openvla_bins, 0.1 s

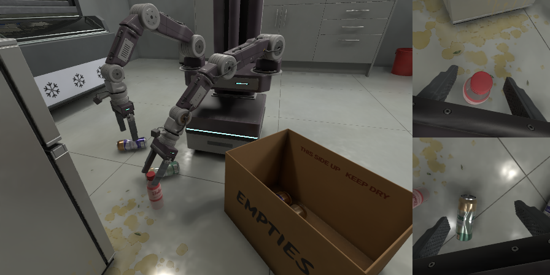R -342 -20 910, 3 85 52, -69 -36 63, 110. L -216 148 797, -46 88 9, -62 -39 68, 78. Camera 705, -3 -85 -52

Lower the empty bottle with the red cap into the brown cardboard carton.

128 128 128 128 128 128 255 128 128 128 128 128 128 88
